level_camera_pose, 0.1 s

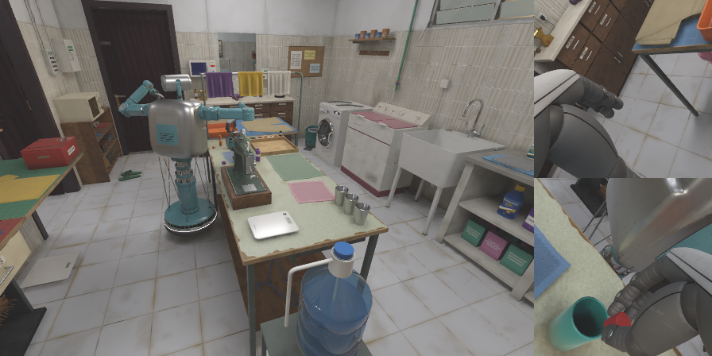R -296 630 2076, -1 100 1, -87 0 -50, 10, tips 15 35 123, 21 58 125, 4 62 125. L -984 481 2374, 0 100 0, -27 0 -96, 96, tips 15 12 123, 21 -106 124, 4 -106 125. Base. Camera 1576, 0 46 89, 100 -1 0
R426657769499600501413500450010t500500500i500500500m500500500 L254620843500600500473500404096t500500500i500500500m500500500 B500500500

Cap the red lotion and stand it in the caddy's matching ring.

R436658765500600500412500452000t502522492i499487495m500489495
